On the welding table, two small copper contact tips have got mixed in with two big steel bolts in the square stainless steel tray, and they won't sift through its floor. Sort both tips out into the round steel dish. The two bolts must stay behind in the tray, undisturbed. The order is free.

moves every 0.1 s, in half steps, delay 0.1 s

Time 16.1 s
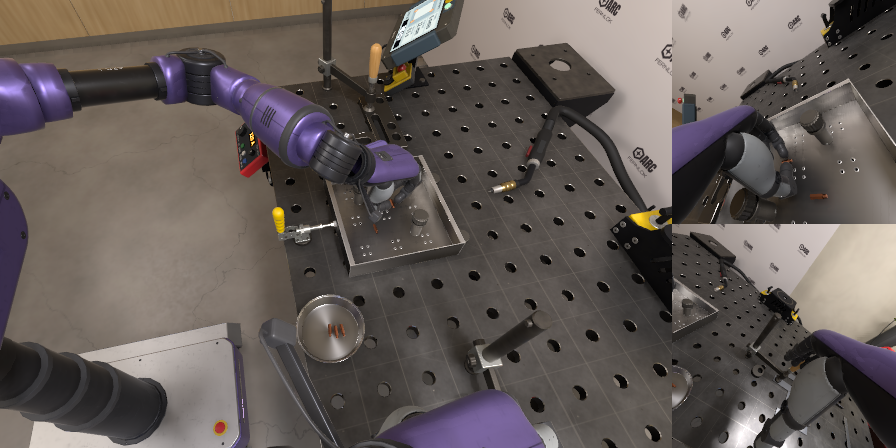C557 R532636253500600500597500523168t526481716i537682718m507683719r478684713l451681680e470609135 L541705401508599510420512441000t529436695i534399698m508424630r483429615l462432604e412644454

Li500504500
Lt500498500i500504500
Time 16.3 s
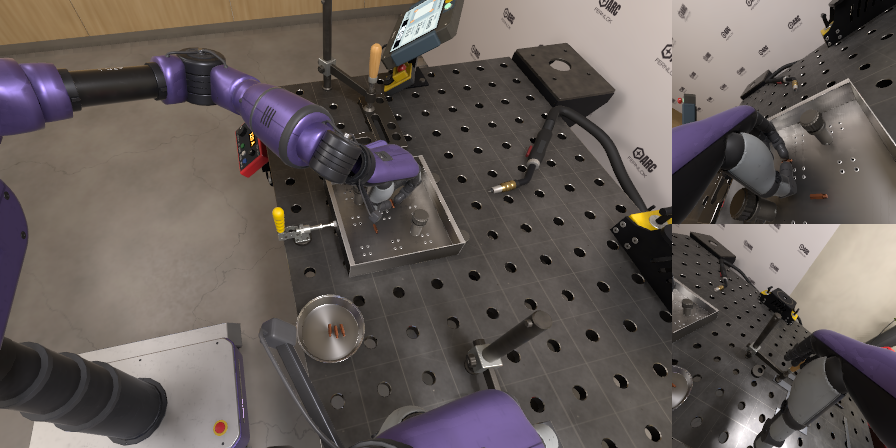C557 R532636253500600500597500523168t526481716i537682718m507683719r478684713l451681680e470609135 L541705401508599510420512441000t529434695i534401698m508424630r483429615l462432604e412644454

Lt500497500i500505500
Li501505500
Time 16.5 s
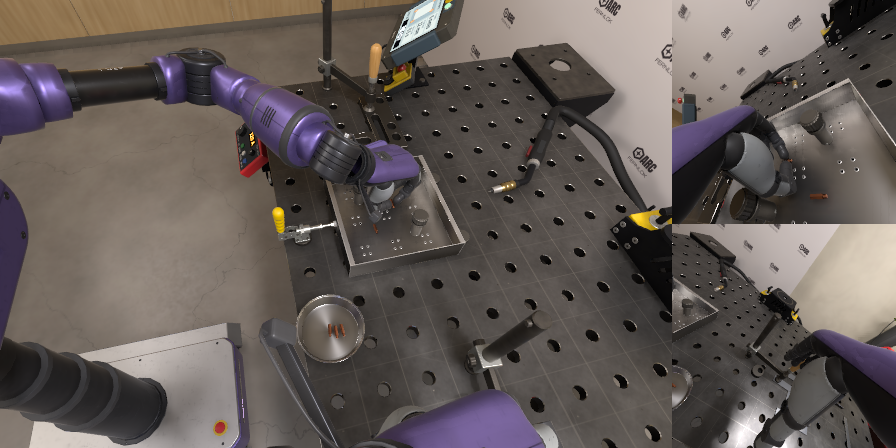C557 R532636253500600500597500523168t526481716i537682718m507683719r478684713l451681680e470609135 L541705401508599510420512441000t529433695i534403698m508424630r483429615l462432604e412644454

Lt500497501i501505500
Lt500497501i500504500m501500500
